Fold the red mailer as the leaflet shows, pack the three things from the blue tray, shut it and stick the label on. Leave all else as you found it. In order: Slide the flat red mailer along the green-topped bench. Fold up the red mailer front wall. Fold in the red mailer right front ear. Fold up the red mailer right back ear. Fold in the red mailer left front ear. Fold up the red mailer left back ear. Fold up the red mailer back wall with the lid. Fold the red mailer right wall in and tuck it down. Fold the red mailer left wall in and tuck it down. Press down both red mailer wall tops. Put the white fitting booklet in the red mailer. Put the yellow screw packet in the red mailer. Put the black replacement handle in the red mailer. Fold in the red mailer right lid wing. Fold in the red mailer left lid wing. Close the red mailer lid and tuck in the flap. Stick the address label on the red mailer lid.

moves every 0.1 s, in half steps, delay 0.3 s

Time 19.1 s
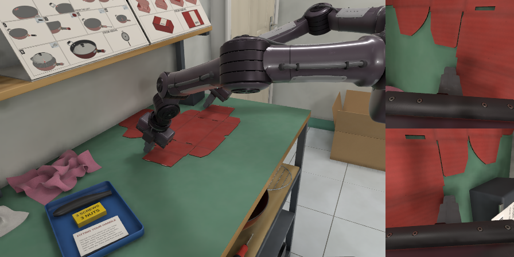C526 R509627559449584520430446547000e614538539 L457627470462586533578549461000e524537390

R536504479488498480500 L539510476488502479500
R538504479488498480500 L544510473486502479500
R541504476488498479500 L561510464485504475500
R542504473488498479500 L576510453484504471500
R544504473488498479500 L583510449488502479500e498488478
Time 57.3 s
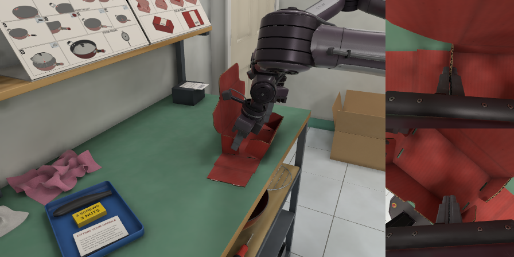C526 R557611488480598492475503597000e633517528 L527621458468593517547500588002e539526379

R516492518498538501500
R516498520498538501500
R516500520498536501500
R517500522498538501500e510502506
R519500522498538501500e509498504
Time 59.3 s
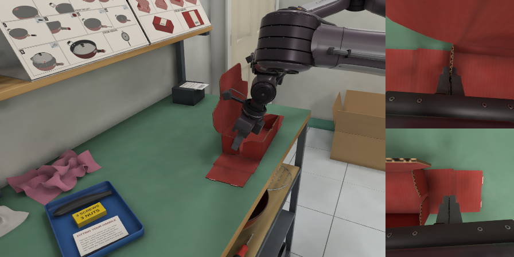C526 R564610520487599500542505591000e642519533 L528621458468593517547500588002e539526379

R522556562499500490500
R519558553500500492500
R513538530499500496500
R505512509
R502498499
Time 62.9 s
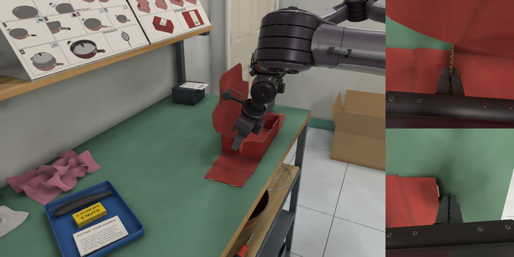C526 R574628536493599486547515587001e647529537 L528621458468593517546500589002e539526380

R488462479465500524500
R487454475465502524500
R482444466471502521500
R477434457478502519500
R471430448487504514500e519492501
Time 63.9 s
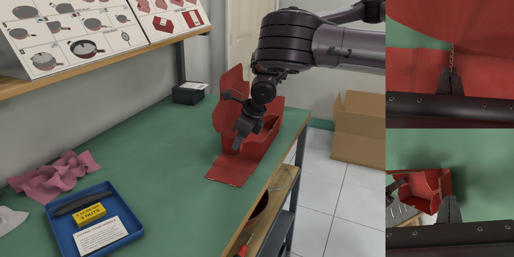C526 R564603519464579451537561570000e663530541 L527621458468593517547500589002e539525379

R480538458
R489548476
R497540488500500500540
R501520496500500500540
R499504498500500500540
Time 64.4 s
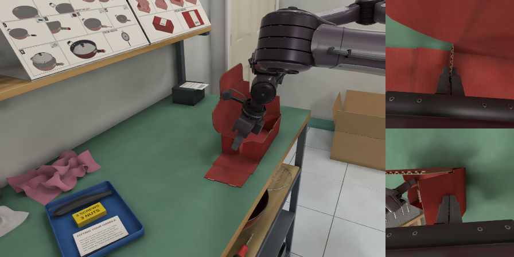C526 R557607506464579450537561570000e657533540 L527621458468593517547500588002e539526380

R499500498500500500540
R498496494501500502537
hold
hold
hold
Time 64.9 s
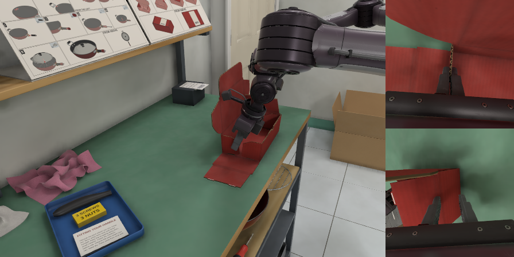C526 R558611506465579450538561570039e656535540 L527621458468593518546499589002e539526379

hold
hold
R489494482
R479496464
R477504457502500499500e467498495
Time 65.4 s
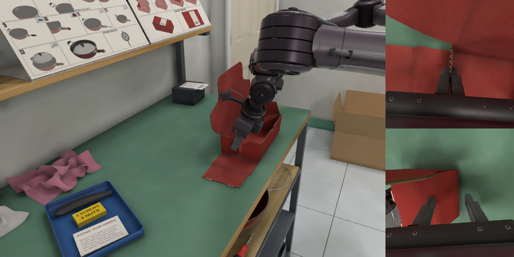C526 R558610506464579451538561570055e657535540 L527621458468593518545499589002e539526378

R482518468506500498500
R491528482513500494497
R496532493521500488500
R499524498529500484490
R502518501534502482500
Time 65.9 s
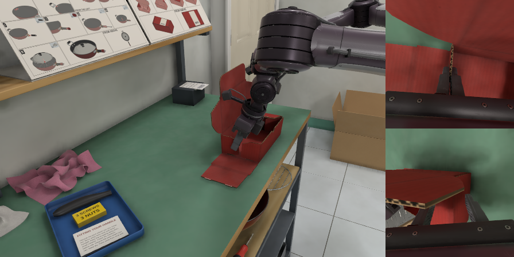C526 R554613499465581453538558572056e652534539 L527621458467593517546500589002e539525380

R504514505536502481490
R506514507536500481500
R504510507536500481494e435470460 L508508498
R506508507536500479500e428472450
R506506507536500479493e431478447
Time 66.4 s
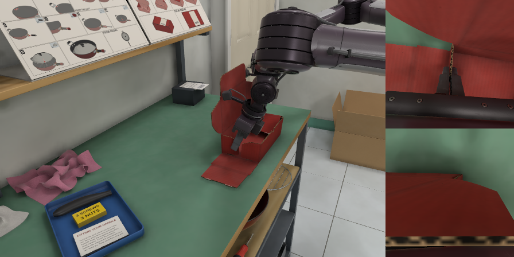C526 R554618499479595478545530584038e639530534 L527621458467593517546500589002e539526380

R506504507536500481500
R507504510534500482474
R508504514534500482500
R513508517531500485500e450490441
R512508513522498490500
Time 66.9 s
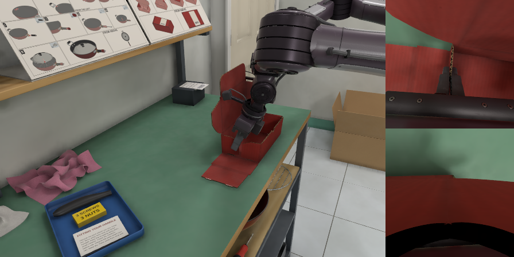C526 R554620500496599510547493588024e622524522 L527621458467593517547500588002e539525380

hold
hold
R512510511504496499500
R510510507491496505500
R507510502480496510500
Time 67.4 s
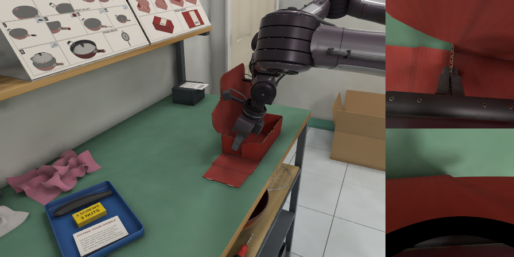C526 R555619502503598522547480586022e615521513 L528621458468593517547500588002e539526380

R506508500477496513500
R507506502482496509500
R507506502492496502500
hold
hold
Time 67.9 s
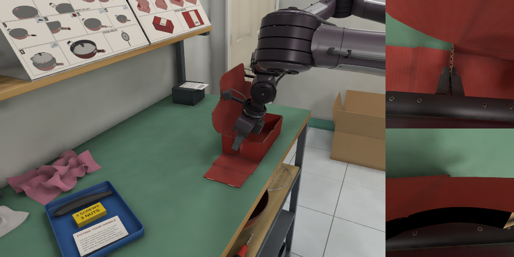C526 R555619503491600504548501588009e625523524 L528621458468593517547500588002e539526380

R506510498509496493500
R504516499517496487500
R504518499524496483500
R504520501530496481500
R506520500532496481500e439500430
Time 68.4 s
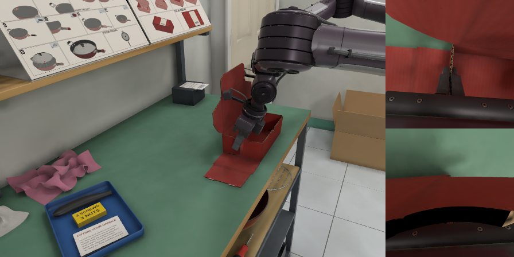C526 R555619503494599509548495587009e623522522 L528621458468593517547500588002e539526380

R506520500530496481500e441498425
R504520501521496486500e457504444
R504520499512494492509
hold
hold
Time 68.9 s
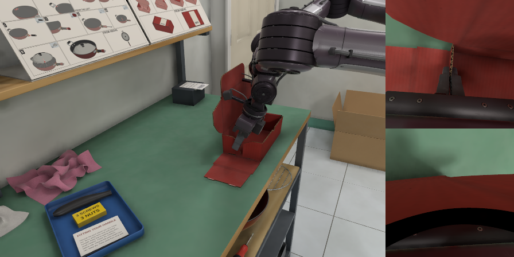C526 R555619504506596528547472584017e613520510 L528621458468593517547500588002e539526380

hold
R501498496500498500500
R500494494486498508500
R500492494471500515500
R501492498468500518500
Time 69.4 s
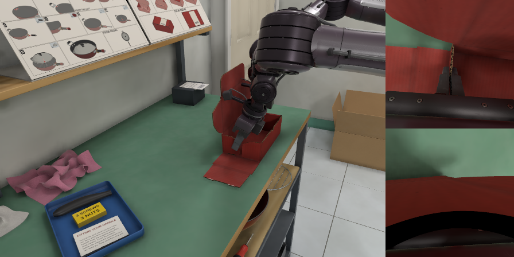C526 R555622504507595531545469584026e610521507 L528621458468593517547500588002e539526379

R500494500469500517474
R499498498480500510500
hold
hold
hold
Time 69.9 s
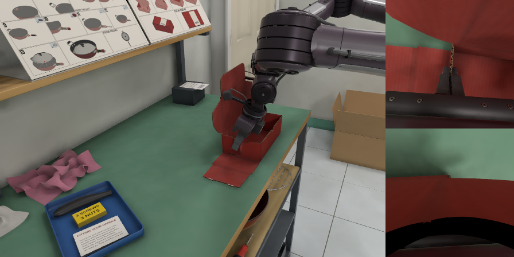C526 R555620503494600506547497588022e623522522 L528621458468593517547500588002e539526379

hold
hold
hold
L501508496499500496523
hold
hold
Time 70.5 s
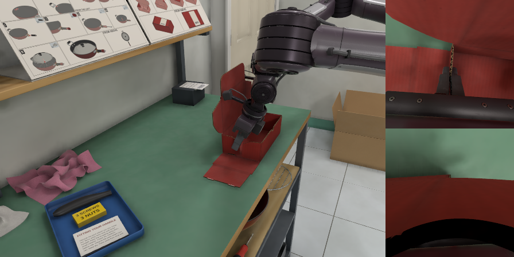C526 R555620502494600506548498588009e623522522 L528621458468593517547500588002e539526379

hold
L502504499
hold
hold
hold
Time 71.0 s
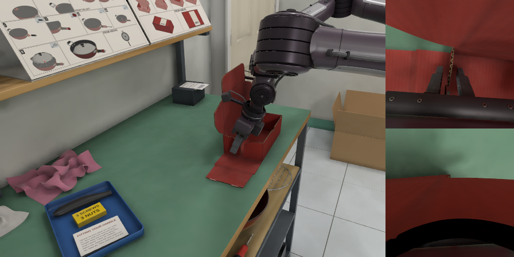C526 R555620502494600505547498588009e624522522 L528622458469594517547500588025e539526379

L501478496498500492500
L498442492494500479500e504470493
L490432472490500472475
L480454437488500472500
L469484411489500476500
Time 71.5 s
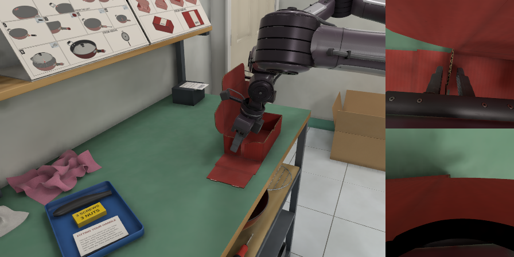C526 R555620502494600505547498588009e624522522 L527616457476596515547498588025e539523378

L464504402490502480500
L463524407491502484500e501508452
L463546415493500490500
L466560422494500493500
L465568427495500495500
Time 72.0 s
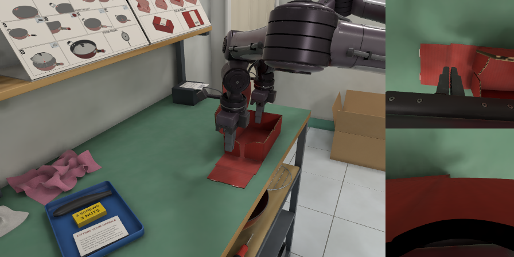C526 R555620502494600505547498588009e624522522 L520612438496600507547496588000e539521365

L474554445
L489526474
L501502496500500500500
L504496501
hold
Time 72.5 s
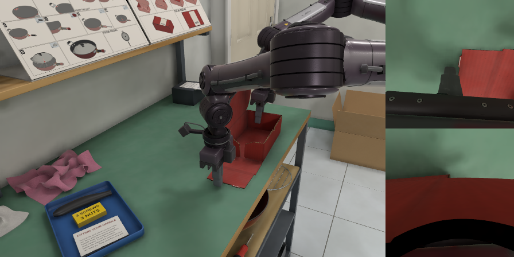C526 R555620502494600505547498588009e624522522 L511627419502600503547497588000e540528356

hold
hold
R505498503 L505496503
R507498502
hold
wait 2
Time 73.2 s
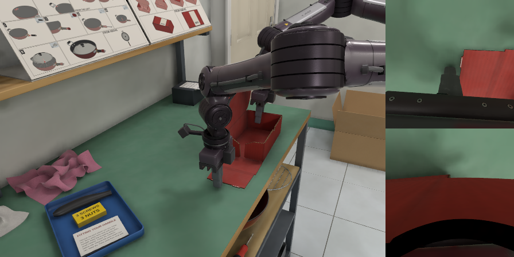C526 R555620502494600505547498588009e624522522 L511627419502600503547497588000e540528356

L512508499498500501500
L520516498496500501500
L518512503
L515508508498500501500
R502500501 L519506515
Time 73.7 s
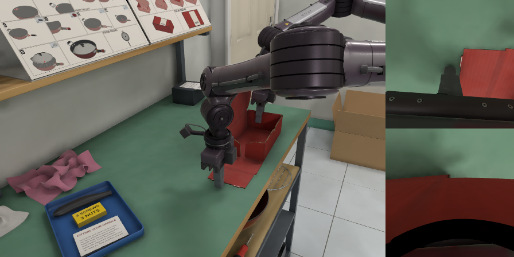C526 R555620502494600505547498588009e624521523 L513628419501600501547498588000e539528356

L523504523e496500524
L515504517
L508504512503500497500
L507496510507500496500
L507486510511502495500
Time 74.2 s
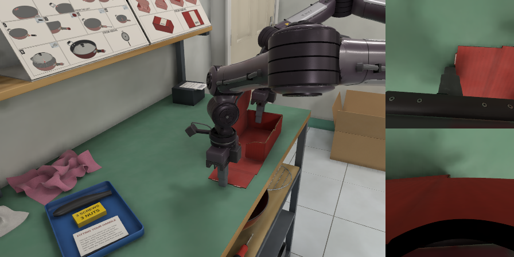C526 R555620503494600506547498588009e624522523 L515628421500600499546501589000e539528359

L508470514514502492500
L511456518514500492500
L515450525515500494500
L516456529515500494500
L504478507
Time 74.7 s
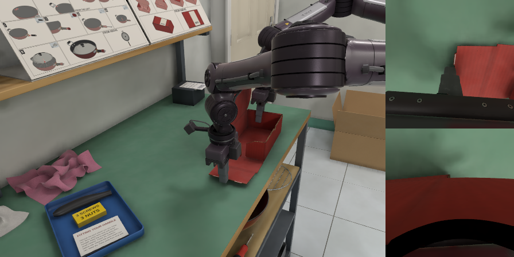C526 R556620504494600506547498588009e624522523 L516624423504600506546493588000e540528355

L490506480502502499500
L484542467496500501500e498512501
L485562471495500504500e495514512
L493544483495500504500e495512512
L500514494
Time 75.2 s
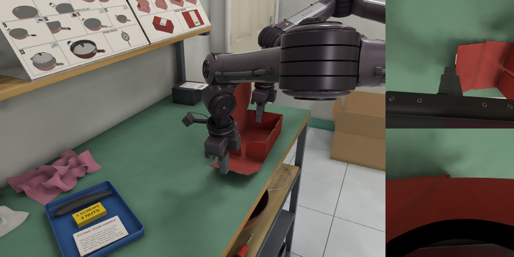C526 R555620503494600505547498588009e624522523 L516620422507599512546486588000e541527350

hold
hold
L507500510506500498500
L512502520511500495500
L512496520522500490500
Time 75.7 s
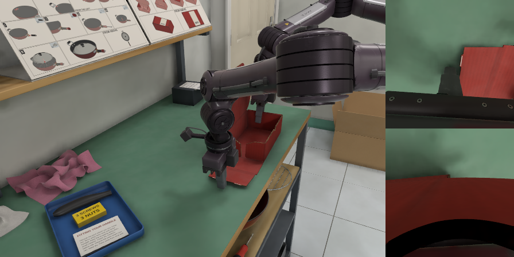C526 R555620503494600505547498588009e624522523 L514628419505599509546490588000e541529351

L511486516531500485500
L510474514535500484500
L511466516537498485500
L514458521537498485500
L516448527535498486500
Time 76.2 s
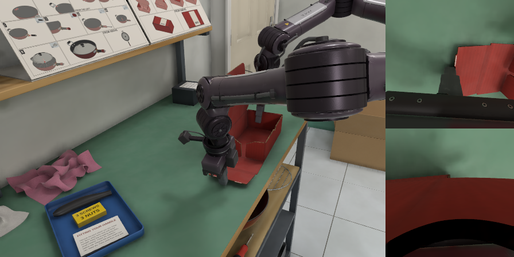C526 R555620503494600505547498588009e624522523 L516626422514595527544470585000e542531345

L520438534530498489500
L525432543523496493500e510496485
L532432555514496498500e499484498
L537436564505498503500
L539448570
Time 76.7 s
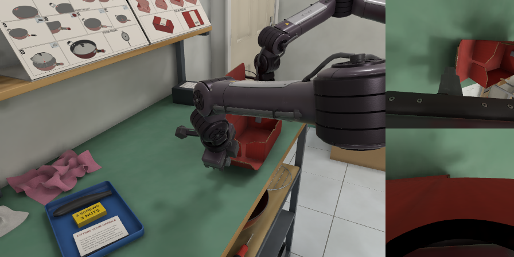C526 R555620503494600505547498588009e624522523 L519613429523581554537441572000e548534333

L539466572
L536500562502498499500
L530532548
L519548530500500500500
L511546516500500500540
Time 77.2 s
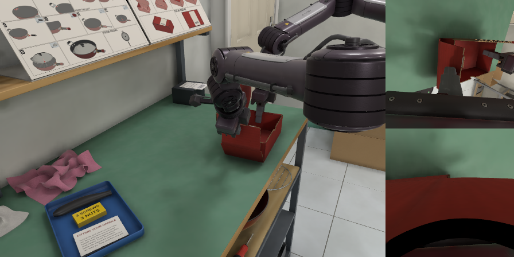C526 R555620503494600505547498588009e624521523 L528599447521579558537439570000e546531337

L505530505500500500540
L504510499500500500540
L502498501501500502540
L505494505502500501538
Le498490507
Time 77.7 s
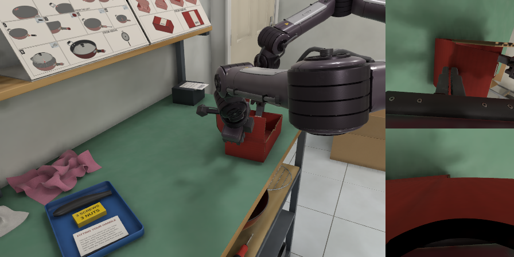C526 R555620503494600505547498588009e624521523 L531610452522579558536438570011e543535343

hold
hold
L506496507
L515496523
L523498537
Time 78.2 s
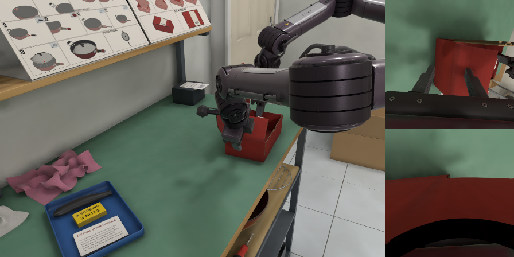C526 R555620503494600505547498588009e624522523 L531610452521578558536438570055e543534343

L521510536497500503500
L515524523491500505497
L509530510482500509500
L504528501473500514490
L501522498468502518500
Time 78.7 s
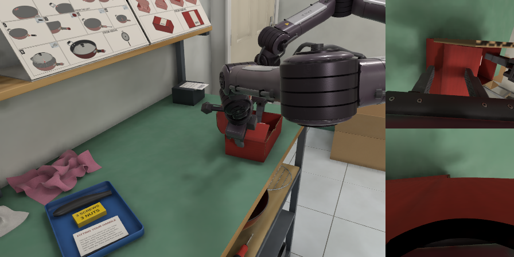C526 R555620503494600505547498588009e624521523 L535611459520580557537440571056e541534348

L499514496466500520483
L499510498466500520500
L502508499466500518492e500472589
L499508496466500518500e507470590
L501506498466500518493
